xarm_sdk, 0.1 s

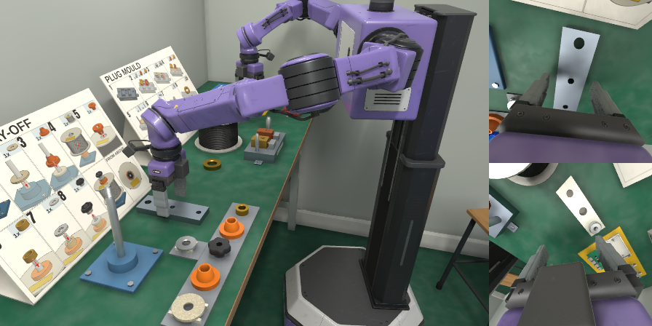R 408 -245 104, 0 0 -100, 72 -70 0, 94. L 565 341 34, 0 0 -100, -26 -97 0, 78. Base. Camera 340 1093 553, 6 -88 -48, -100 -6 -1
right.set_servo_cartesian([407.8, -244.9, 104.4, -179.8, 0.0, 46.0])
right.set_gripper_position(847)
left.set_servo_cartesian([564.9, 340.8, 34.5, 179.9, -0.2, -15.1])
left.set_gripper_position(705)
base.move(0.0, 0.0, 0.0)

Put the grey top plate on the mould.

right.set_servo_cartesian([407.9, -244.9, 104.3, -179.8, 0.0, 45.9])
left.set_servo_cartesian([565.0, 340.9, 29.3, 179.9, -0.2, -15.1])
base.move(0.1, 0.0, 0.0)
